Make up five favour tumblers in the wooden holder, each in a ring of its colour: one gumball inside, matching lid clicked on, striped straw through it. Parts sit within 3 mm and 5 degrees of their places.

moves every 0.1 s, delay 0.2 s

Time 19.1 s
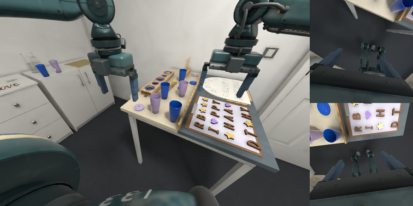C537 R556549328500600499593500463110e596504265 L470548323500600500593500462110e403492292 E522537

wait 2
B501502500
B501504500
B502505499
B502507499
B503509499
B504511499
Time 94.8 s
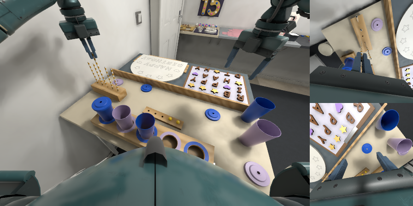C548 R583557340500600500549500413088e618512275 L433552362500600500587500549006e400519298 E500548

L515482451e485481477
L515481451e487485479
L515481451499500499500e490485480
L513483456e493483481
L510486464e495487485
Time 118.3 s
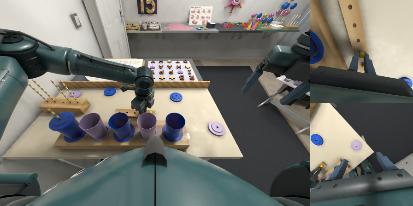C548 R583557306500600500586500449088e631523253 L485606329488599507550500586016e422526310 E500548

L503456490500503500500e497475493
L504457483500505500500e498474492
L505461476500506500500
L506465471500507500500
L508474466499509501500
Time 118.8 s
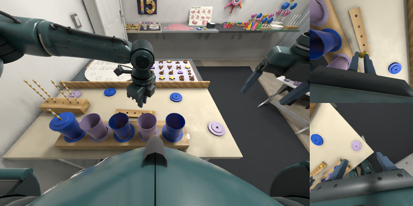C548 R583558306500600500586500449088e631523253 L486584323489599508555499584016e419515306 E500548

L510485460499511501500
L510495461499510500500
L508503469500508500500
L505505480500506500500e507496500
L502503491
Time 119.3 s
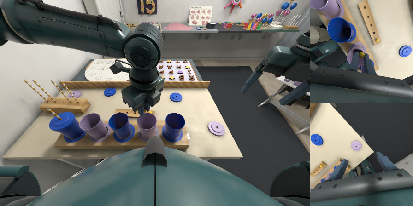C548 R583557306500600500586500449088e631523253 L491574304490599510569500573016e421508304 E500548

hold
hold
hold
hold
L500511502499500500500
L500522504
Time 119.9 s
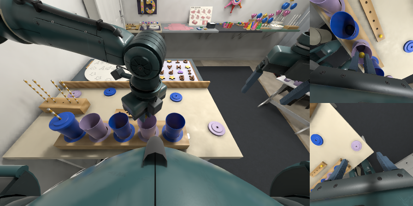C548 R583557306500600500586500449088e631523253 L492575300490599510571500570016e423506304 E500548

L500527503
L500527501500499500500
L500522500
L500515500
L500508500
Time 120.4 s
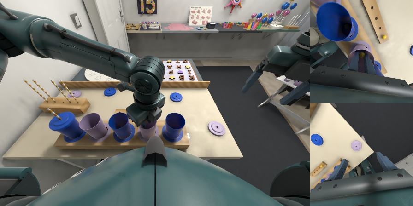C548 R583557306500600500586500449088e631523253 L491587301490599509571501571016e425512307 E500548

hold
hold
hold
L500500500500500500503
hold
L500490500
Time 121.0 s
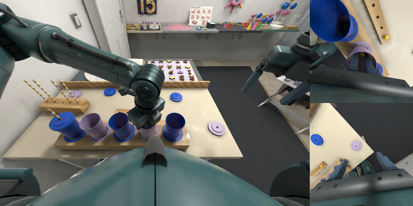C548 R583557306500600500586500449088e631523253 L491590301490599509571500571016e426514308 E500548

L500474500
L500463505500498500500
L501461514500493500500e496480491
L503471523500488500500
L504488530500484500500
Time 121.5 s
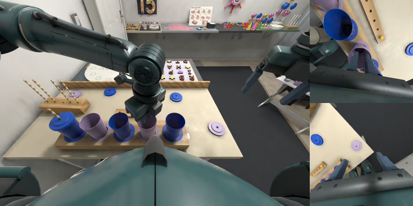C548 R583557306500600500586500449088e631523253 L492578303490599509569500572019e424510306 E500548

L505505534500482500500
L505519535500481500500
L504531533500482500500
L504542529500485500500
L503545522501488500500
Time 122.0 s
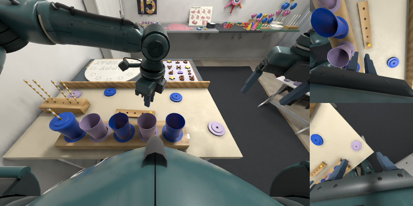C548 R583558306500600500586500449088e631523253 L494579320488599505542501591019e427510306 E500548

L502540515501492500500e511519507
L501527508501496500500
L501511503
hold
hold
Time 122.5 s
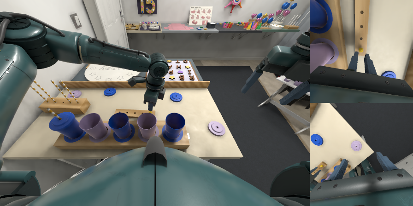C548 R583557306500600500586500449088e631523253 L495597329486599504527500596019e432520311 E500548

hold
hold
L498513499500500500509
L497526498499499500500
L498527499
L500520500
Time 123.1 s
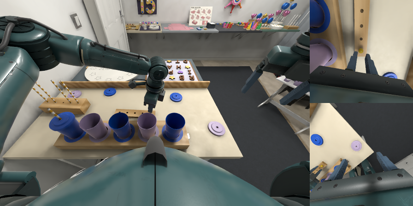C548 R583557306500600500586500449088e631523253 L495601328486599504527500596028e432522311 E500548

L500511499
hold
hold
hold
hold
L500500500500500500487
